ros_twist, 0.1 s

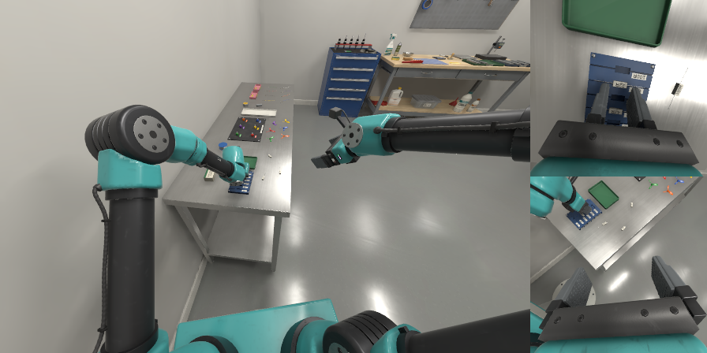R 483 -270 306, 64 32 -70, 61 -76 21, 94. L 694 21 37, 40 -11 -91, -26 -97 0, 30. Camera 51 -11 654, 70 -10 -70, -13 -99 0

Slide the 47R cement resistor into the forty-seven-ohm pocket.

right_twist: {linear: {x: 0.000, y: 0.001, z: 0.000}, angular: {x: 0.00, y: 0.00, z: 0.00}}
right_gripper: {position: 0.094}
left_twist: {linear: {x: -0.031, y: 0.006, z: -0.009}, angular: {x: 0.00, y: 0.00, z: 0.00}}
left_gripper: {position: 0.029}
